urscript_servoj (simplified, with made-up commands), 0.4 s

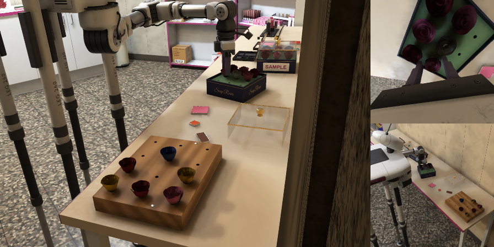R joints -101 93 86 114 85 93 134, 563 308 80, 0 0 -100, 53 -85 0, 48. Torso joints 640. Base. Camera 1050 -928 510, -43 78 -44, 89 46 -6
servoj([-1.7613, 1.6248, 1.4928, 1.9970, 1.4869, 1.6222, 2.3423])
rq_move(144)
set_torso([0.640])
set_base([0.000, 0.000, 0.0000])

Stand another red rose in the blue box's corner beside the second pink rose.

servoj([-1.7476, 1.6831, 1.4074, 2.0174, 1.3957, 1.6712, 2.2946])
set_base([0.000, 0.000, 0.0001])
